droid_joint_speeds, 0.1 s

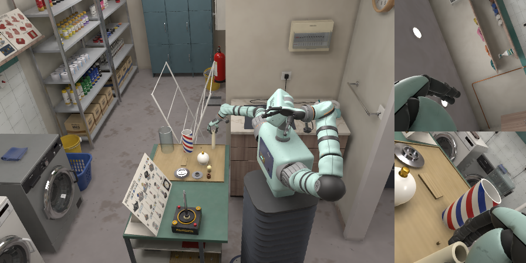R joints -32 64 28 65 120 -61 -38, 188 -723 1018, 0 0 -100, 100 -8 0, 20, tips 13 20 104, 20 52 105, 5 53 105. L joints 159 93 -54 126 138 -133 53, 153 255 1711, 81 55 -21, -58 69 -44, 81, tips 13 10 103, 18 -89 104, 3 -90 105. Torso joints 446. Base. Camera 548 1127 2340, -11 -81 -57, -98 17 -6

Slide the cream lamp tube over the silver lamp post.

[-0.06, 0.04, 0.02, 0.08, 0.00, 0.01, 0.08, 0.95, 0.001, -0.038, 0.016, 0.006, 0.016, 0.005, 0.003, 0.016, 0.007, 0.00, 0.01, 0.00, 0.00, 0.00, 0.00, -0.01, 0.00, 0.000, 0.000, 0.000, 0.000, 0.000, 0.000, 0.000, 0.000, 0.000, 0.000, 0.000, 0.000, 0.00]
